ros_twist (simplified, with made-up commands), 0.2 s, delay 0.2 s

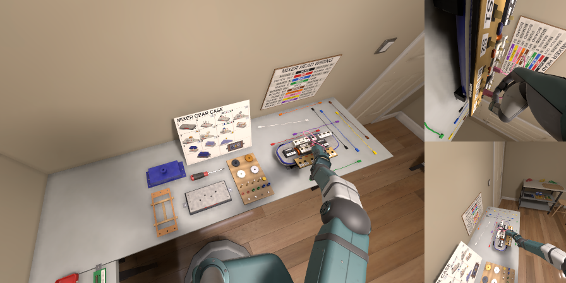R 621 589 124, 90 13 -42, -16 99 -2, 0, tips 17 43 106, 19 52 108, 7 45 62. Base. Head 82 58. Camera -54 238 931, 8 52 -85, 99 -14 0

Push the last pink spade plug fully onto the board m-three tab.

twist: {linear: {x: 0.001, y: 0.003, z: 0.016}, angular: {x: 0.00, y: 0.00, z: 0.00}}
gripper: {position: 0.000}
thumb: {thumb_x: 0.000, thumb_y: 0.000, thumb_z: 0.000}
index: {index_x: 0.000, index_y: 0.000, index_z: 0.000}
middle: {middle_x: 0.000, middle_y: 0.000, middle_z: 0.000}
cmd_vel: {linear: {x: 0.000, y: 0.000}, angular: {z: 0.00}}
head: {pan: 0.00, tilt: 0.00}
